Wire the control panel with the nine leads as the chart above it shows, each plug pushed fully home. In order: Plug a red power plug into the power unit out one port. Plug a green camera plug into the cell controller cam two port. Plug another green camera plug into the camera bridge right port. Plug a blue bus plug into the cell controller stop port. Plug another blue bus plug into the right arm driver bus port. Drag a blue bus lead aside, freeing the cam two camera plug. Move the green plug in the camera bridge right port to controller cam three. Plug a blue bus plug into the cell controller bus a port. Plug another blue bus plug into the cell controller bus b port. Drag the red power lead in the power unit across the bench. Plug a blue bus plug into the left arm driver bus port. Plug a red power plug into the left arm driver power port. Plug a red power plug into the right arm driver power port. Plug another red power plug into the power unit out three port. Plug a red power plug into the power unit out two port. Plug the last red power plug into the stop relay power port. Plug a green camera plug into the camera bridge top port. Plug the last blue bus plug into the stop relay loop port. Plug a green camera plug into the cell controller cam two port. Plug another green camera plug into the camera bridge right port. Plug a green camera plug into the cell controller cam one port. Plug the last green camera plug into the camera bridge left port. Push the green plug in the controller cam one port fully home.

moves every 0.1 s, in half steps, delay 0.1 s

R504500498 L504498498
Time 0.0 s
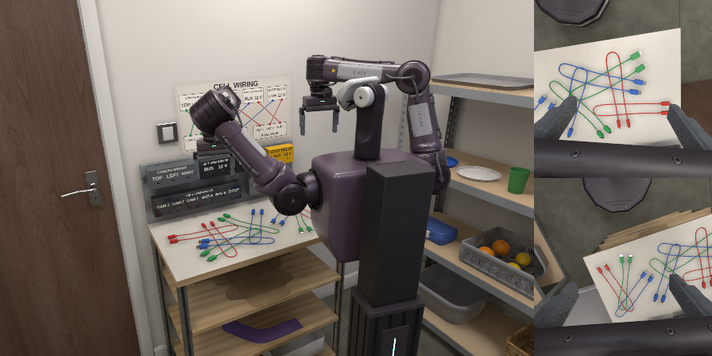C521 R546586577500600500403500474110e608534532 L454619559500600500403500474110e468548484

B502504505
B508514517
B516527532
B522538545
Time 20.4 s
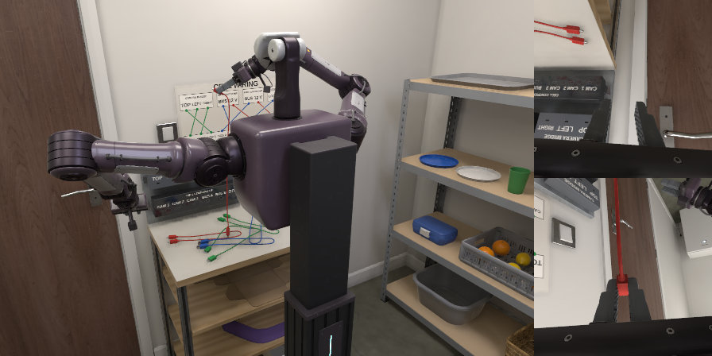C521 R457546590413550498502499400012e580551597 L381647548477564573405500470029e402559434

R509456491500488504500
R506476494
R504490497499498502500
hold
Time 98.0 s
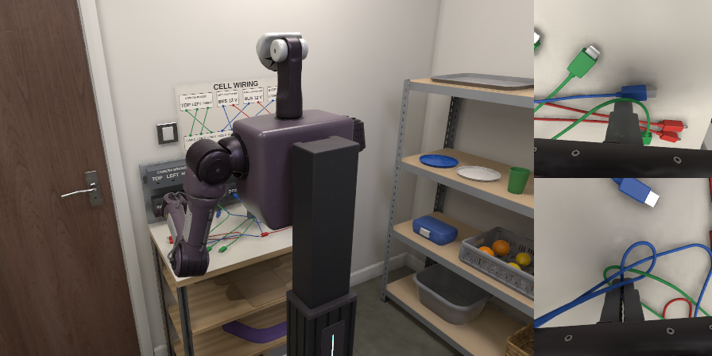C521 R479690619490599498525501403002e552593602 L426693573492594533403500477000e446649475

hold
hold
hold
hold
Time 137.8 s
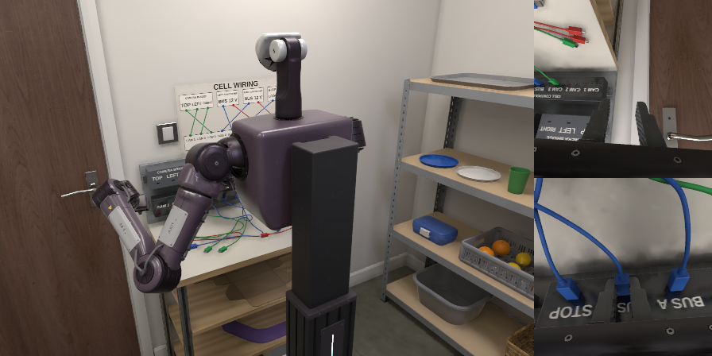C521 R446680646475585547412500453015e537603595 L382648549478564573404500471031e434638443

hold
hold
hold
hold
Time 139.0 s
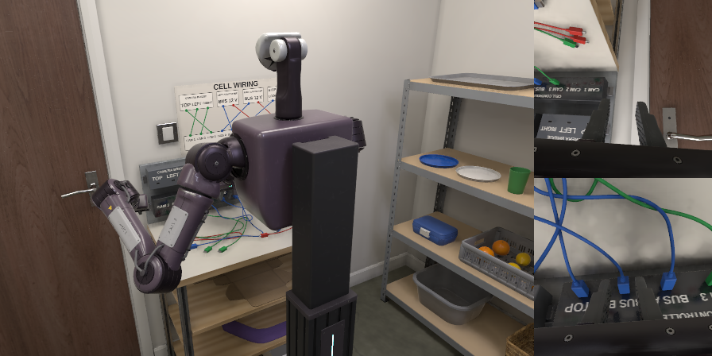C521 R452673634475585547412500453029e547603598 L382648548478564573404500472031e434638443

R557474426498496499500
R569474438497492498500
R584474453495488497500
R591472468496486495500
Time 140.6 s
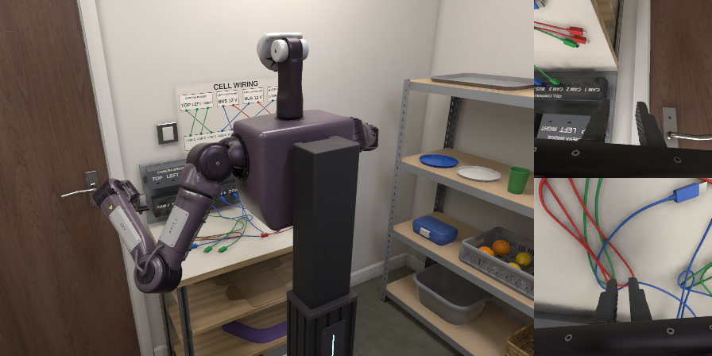C521 R511676636481597517435500424013e591597596 L382648549478564573404500472031e434638443

R508534523496496495500
R507524516497498496500
R505512507
R502504501500500500500
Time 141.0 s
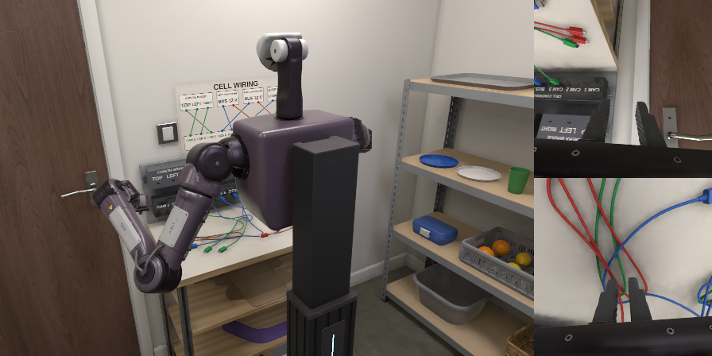C521 R513684641484598513437500423013e587599597 L382648549478564573404500472031e434638443

hold
hold
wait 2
R496506495500494500500
R490516492500488500500
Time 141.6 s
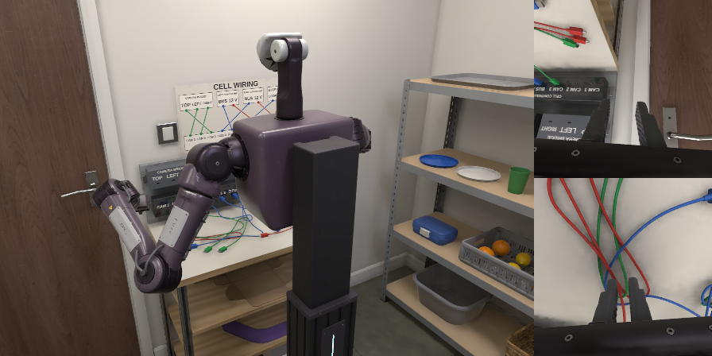C521 R513684641484598513437500422013e587599597 L382648549478564573404500472031e434638443

R488524493500486500500
R489526496502486501500
R491526500502490501500
R496524503500494500500
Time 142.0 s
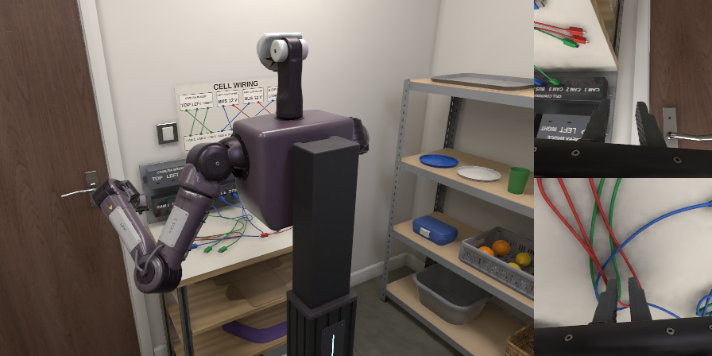C521 R510690640483598512446500416013e584602597 L382648549478564573404500472031e434638443

R502520505
R503516506
R502514505e489498503
R502512505
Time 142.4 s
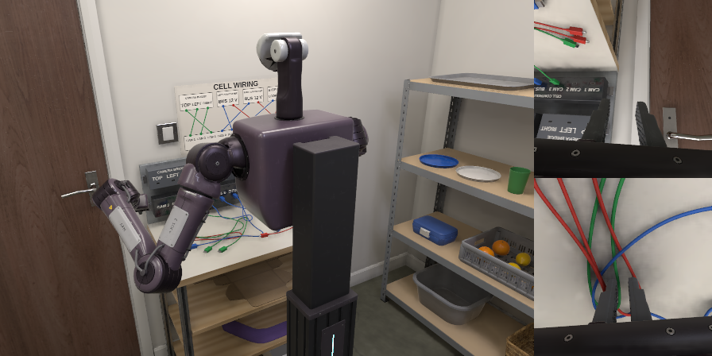C521 R510694642483598511447500415013e582602597 L382648549478564573404500472031e434638443

R501510503
R501508498
R501504498
hold
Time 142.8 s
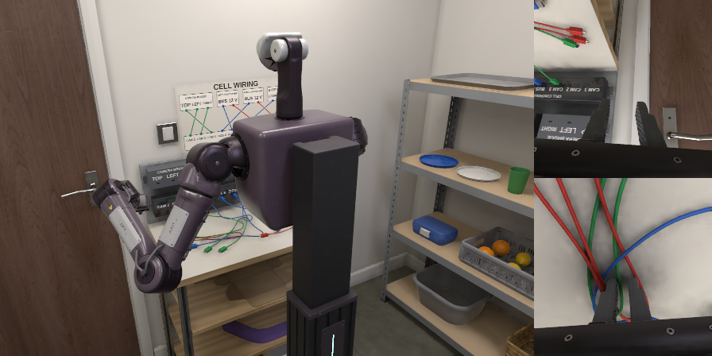C521 R510696642483598511447500415013e581603597 L382648549478564573404500472031e434638443

hold
R501498498500500500487
hold
hold
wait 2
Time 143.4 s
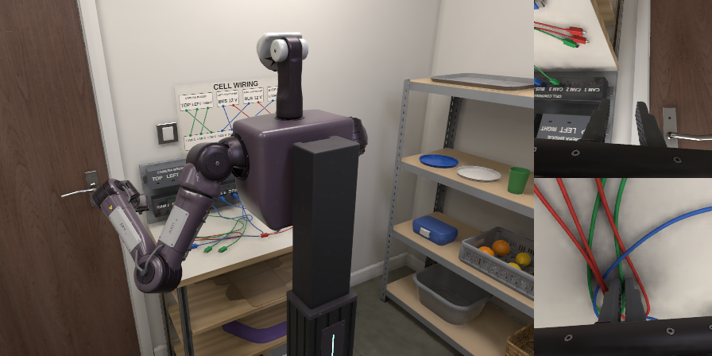C521 R510697642483598511447500415003e581603597 L382648549478564573404500472031e434638443

hold
R499490497501500503500
R497480498
R495470502501500503500
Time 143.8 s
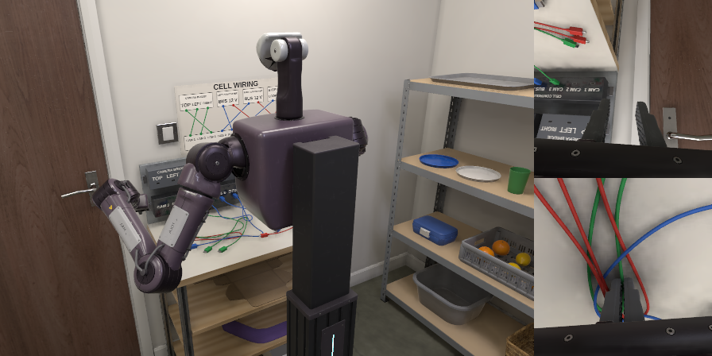C521 R509695642482598511447500415003e582602597 L382648549478564573404500472031e434638443

R489462503503500504500
R489456503504502505500
R489452503503500506500
R486448504503498506500
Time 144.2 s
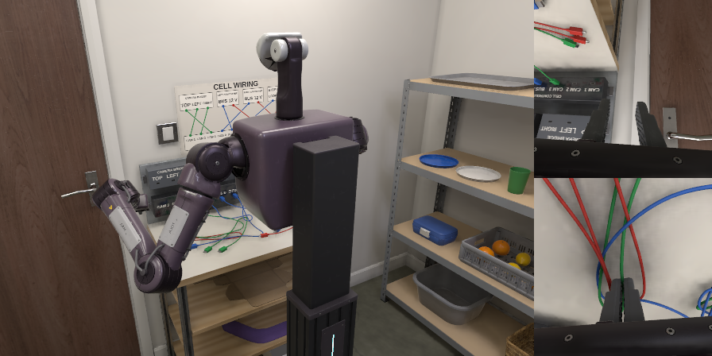C521 R506686643478597514447500415003e584600598 L382648549478564573404500472031e434638443

R484446507505500507500
R484444507505500507500
R487444507505498507500
R487442507504498509500
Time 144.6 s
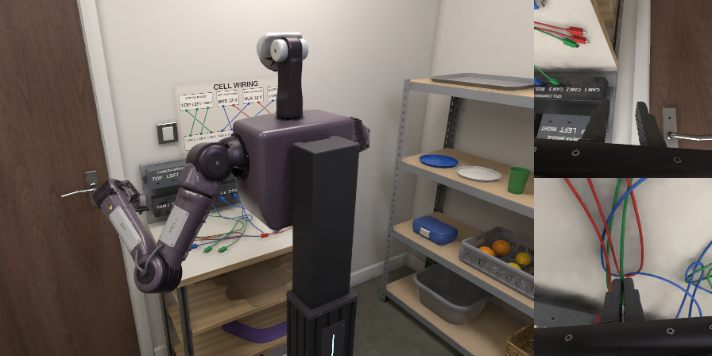C521 R503674645473595517447500415003e586596598 L382648549478564573404500472031e434638443

R487442507504500509500
R490444506507500508500
R491442504507498508500
R494440503506498510500
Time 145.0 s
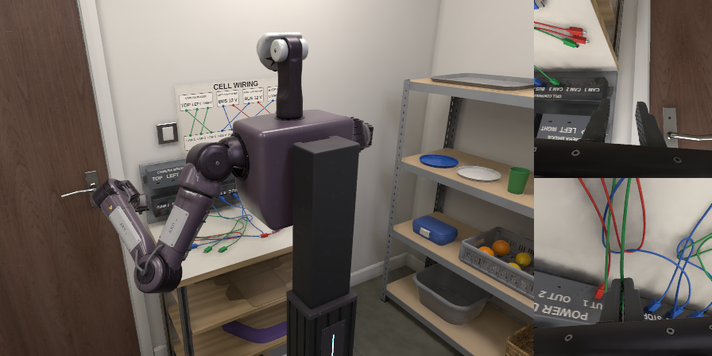C521 R500661647467592521448500415003e589593598 L382648549478564573404500472031e434638443

R496440503507498513500e521480496
R499442502507498513500
R498440499508498511500
R498442499506498510500
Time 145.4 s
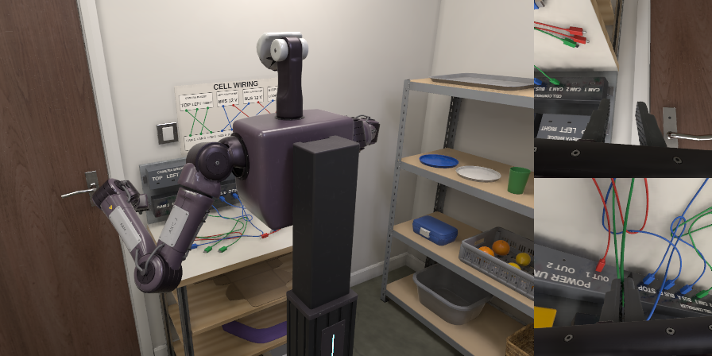C521 R499648647458587525449500414003e594590596 L382648549478564573404500472031e434638443

R497442501506498510500
R497444501506498510500
R498446499506498510500
R498456499506498510500
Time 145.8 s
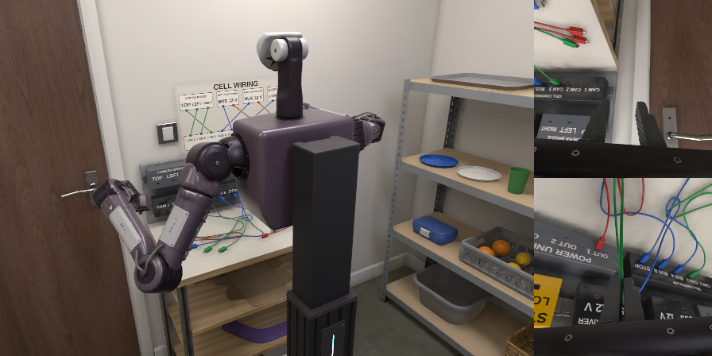C521 R499636648451583528450500413003e598587595 L382648549478564573404500472031e434638443

R500468500
R501484498503500504500
hold
R501498498
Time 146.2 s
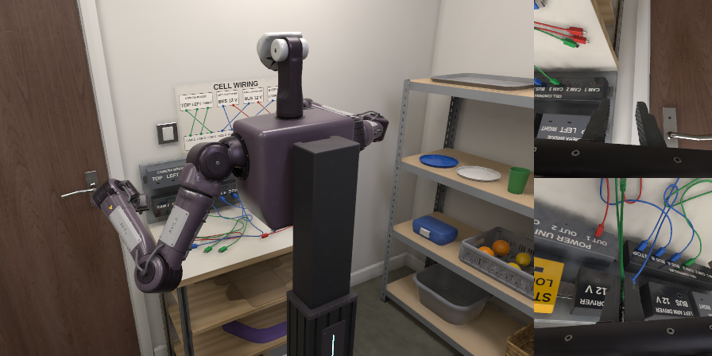C521 R499632648449581529451500413003e600586594 L382648549478564573404500472031e434638443

hold
hold
hold
hold
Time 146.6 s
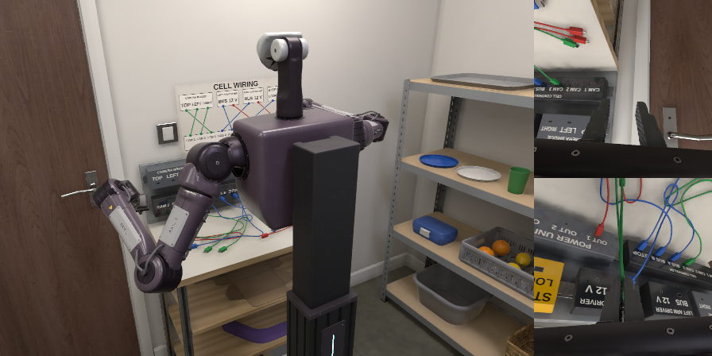C521 R499632648449581529451500413003e600586594 L382648549478564573404500472031e434638443

hold
hold
hold
hold
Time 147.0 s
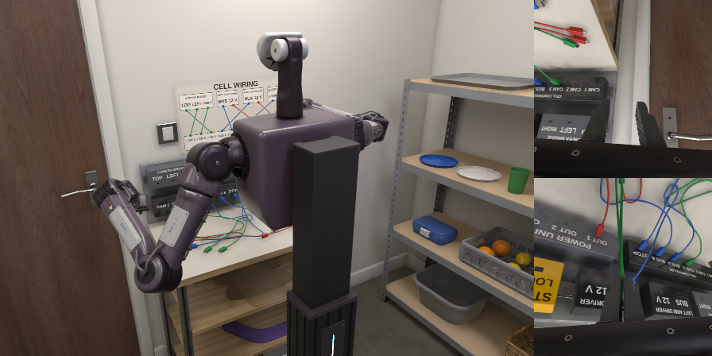C521 R499632648449581529451500413003e600586594 L382648549478564573404500472031e434638443

hold
hold
hold
hold
R500488500500498500500
